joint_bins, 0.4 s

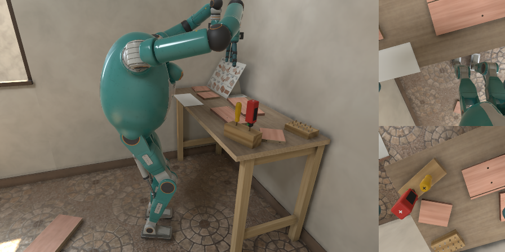R joints 102 41 -55 90 101 -111 -16, 435 -60 1150, 0 0 -100, 0 100 0, 126, tips 0 -75 146, 12 74 147, -12 74 147. L joints 96 78 -49 105 -67 115 -34, 387 280 1188, 0 1 -100, 0 -100 -1, 126, tips 0 75 145, 12 -74 147, -12 -74 147. Torso joints 485. Base. Camera 216 -1223 1325, 1 91 -41, 100 -1 1

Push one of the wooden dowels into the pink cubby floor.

128 127 127 126 127 128 126 255 128 128 128 128 128 128 128 128 128 128 127 127 126 127 128 127 255 128 128 128 128 128 128 128 128 128 128 134 126 135
